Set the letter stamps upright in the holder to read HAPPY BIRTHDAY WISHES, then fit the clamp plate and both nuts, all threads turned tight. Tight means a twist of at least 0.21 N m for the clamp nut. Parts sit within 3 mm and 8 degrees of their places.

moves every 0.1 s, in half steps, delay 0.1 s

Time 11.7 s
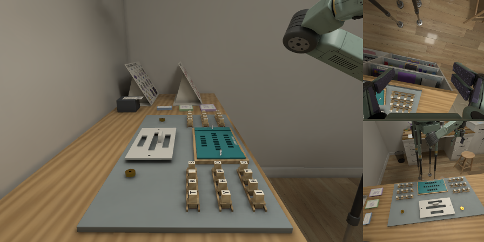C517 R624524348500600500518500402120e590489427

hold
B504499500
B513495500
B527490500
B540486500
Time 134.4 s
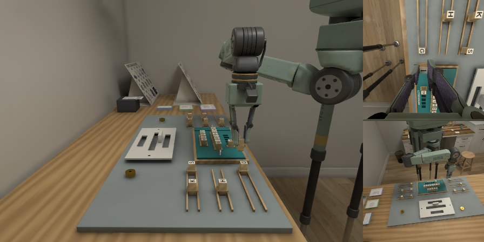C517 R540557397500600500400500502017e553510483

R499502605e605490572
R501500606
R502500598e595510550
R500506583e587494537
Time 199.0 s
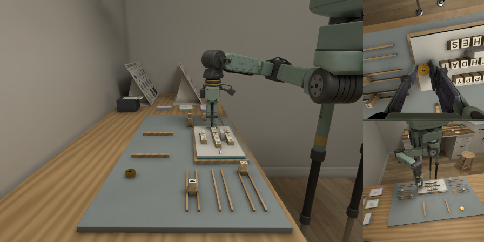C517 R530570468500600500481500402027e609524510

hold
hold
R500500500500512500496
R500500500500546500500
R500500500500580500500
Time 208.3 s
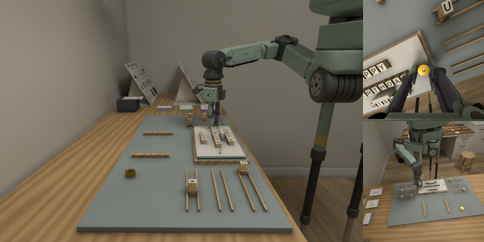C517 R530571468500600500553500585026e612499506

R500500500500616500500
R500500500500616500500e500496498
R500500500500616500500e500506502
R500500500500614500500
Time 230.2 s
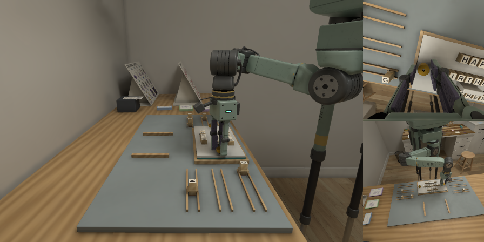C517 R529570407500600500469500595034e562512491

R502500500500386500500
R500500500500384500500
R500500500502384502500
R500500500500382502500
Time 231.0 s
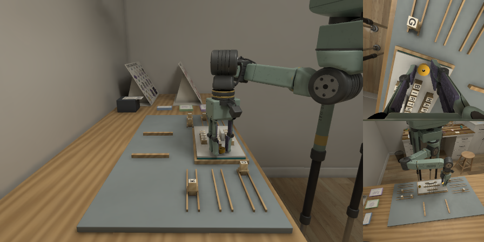C517 R529570407500600499408500460034e560522491

R500500502500384500500
R500500500500384500500e500512502
R500500500500384500500e502482498
R500500500500384500500
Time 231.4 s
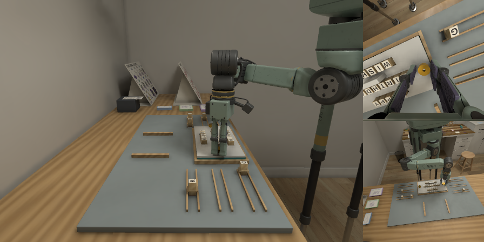C517 R529570407500600500467500406034e560523491

R500500500500388500500
R500500500500402500500
R500500500500426500500
R500500500500460500500
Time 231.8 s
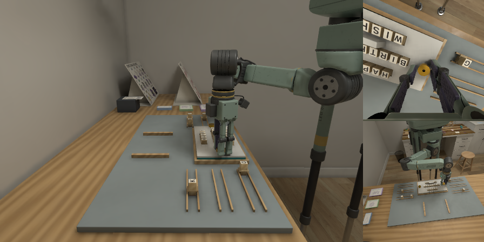C517 R529570407500600500541500409034e560523491

hold
hold
R500500500500500500490
hold
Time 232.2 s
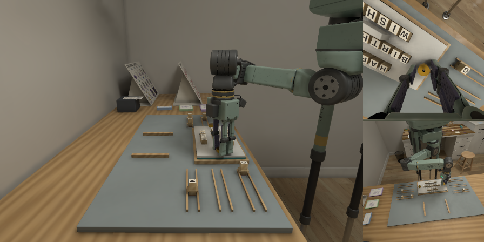C517 R529570407500600500550500413034e560524491

hold
hold
hold
hold
R500500500500514500496
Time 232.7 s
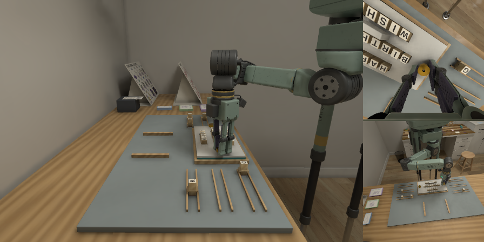C517 R529570407500600500550500413026e560524491

R500500500500548500500
R500500500500580500500
R500500500500602500500
R500500500500612500500
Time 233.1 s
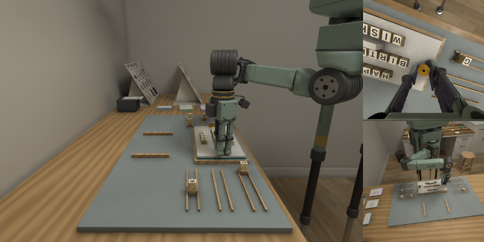C517 R529570407500600500521500402026e560522491

R500500500500616500500
R500500500500616500500
R500500500500616500500
R500500500500618500500
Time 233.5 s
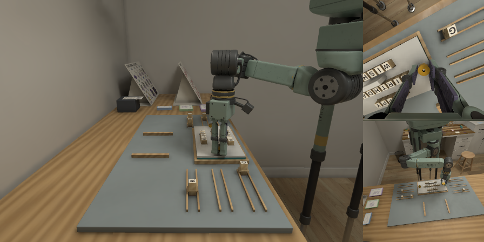C517 R529570407500600500445500417026e561516492

R500500500500614500500
R500500500500618500500
R500500500500618500500
R500500502500616500500
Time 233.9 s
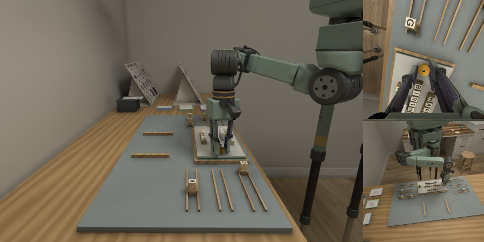C517 R529570407500600500401500485026e563510491

R500500502500616500500
R500500500500616500500
R500500500500618498500e505470495
R500500500500614498500
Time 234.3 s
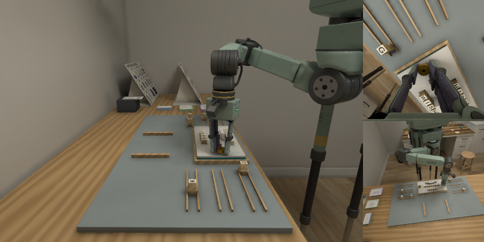C517 R529570407499600500423500564026e565502490

R500500500500616500500e502486498
R500500500500616500500e502500502
R500500500500616500500
R500500500500618500500e500504502
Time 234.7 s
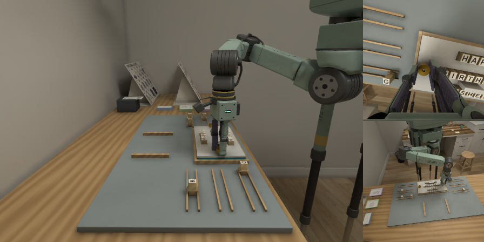C517 R529570407500600500493500600026e565499490

R502500500500614500500e499506504
R500500500498616500500e502498500
R500500500498618500500e500506502
R500500500500612500500
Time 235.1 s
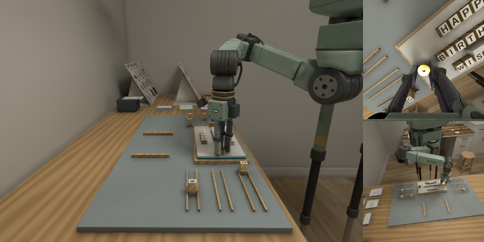C517 R529570407500600500570500571026e565498489

R500500500500602500500
R500500500500582500500e507476495
R500500500500544500500
R500500500498516500500
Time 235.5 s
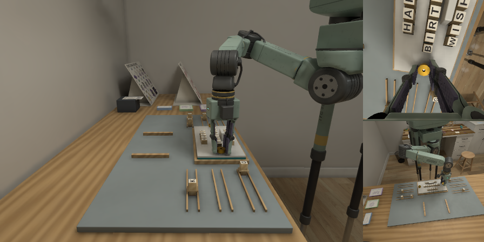C517 R529570407500600500600500508026e566496489

hold
R500500498500500500500
hold
hold
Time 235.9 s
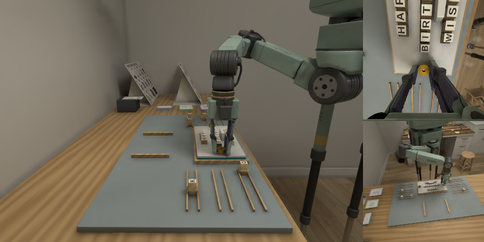C517 R529570407500600500600500501026e566495489

R500500500500500500510
R500500500500500500508
hold
hold
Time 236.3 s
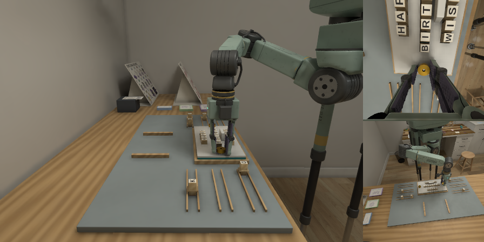C517 R529570407500600500600500501032e566495489

R500500500500486500500
R500500500500452500500
R500500500500418500500
R500502500500396500500
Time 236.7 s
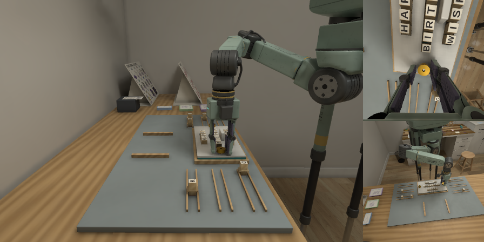C517 R529570407500600500599500515034e566496489

R500502500500390500500
R500500498500386500500e489542506
R500500498500384500500
R500500500500386500500
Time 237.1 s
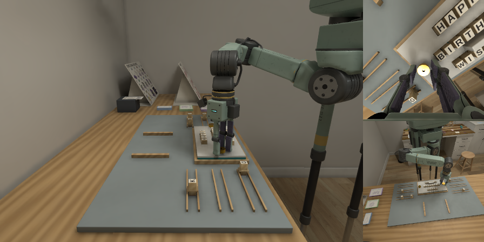C517 R529570407500600500560500580034e564504491

R500500500500384500500
R500500500500386500500
R500500500500386500500
R500500500502384502500
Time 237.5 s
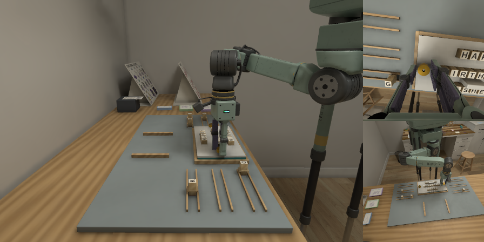C517 R529570407500600499482501598034e562511491

R500500500500384502500e494534501
R502500500500384500500
R500500500500386500500
R500502500502382500500
